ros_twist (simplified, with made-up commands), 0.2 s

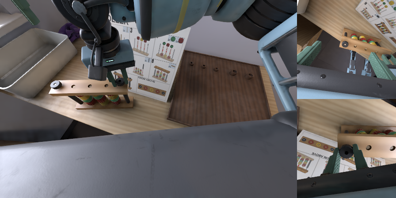R 415 69 935, 0 1 -100, -19 98 1, 29. L 498 295 1085, -9 0 -100, 0 -100 0, 110. Base. Head -6 63. Camera 204 -6 1202, 45 -4 -89, -10 -100 0

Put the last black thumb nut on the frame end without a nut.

right_twist: {linear: {x: 0.001, y: 0.002, z: -0.021}, angular: {x: -0.04, y: 0.00, z: -1.26}}
right_gripper: {position: 0.019}
left_twist: {linear: {x: 0.000, y: 0.000, z: 0.000}, angular: {x: 0.00, y: 0.00, z: 0.00}}
left_gripper: {position: 0.110}
cmd_vel: {linear: {x: 0.000, y: 0.000}, angular: {z: 0.00}}
head: {pan: 0.00, tilt: 0.00}
